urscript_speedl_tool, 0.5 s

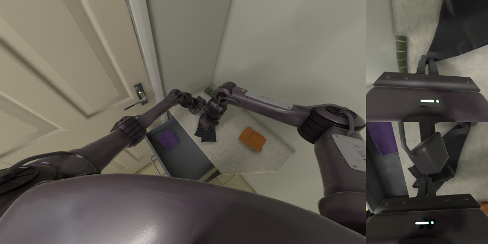R 135 616 357, -6 99 9, 81 -1 59, 2. L 145 655 520, 61 74 28, -60 67 -44, 7. Base. Head 9 57. Camera 1486, 0 84 54, 100 0 0

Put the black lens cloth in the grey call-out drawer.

speedl(in_tool([-0.002, 0.003, -0.008, 0.01, -0.01, 0.00]), a=5) # right
rq_move(254) # right
speedl(in_tool([0.000, 0.000, 0.000, 0.00, 0.00, 0.00]), a=5) # left
rq_move(244) # left
set_base([0.000, 0.000, 0.000])
set_head([0.00, 0.00])
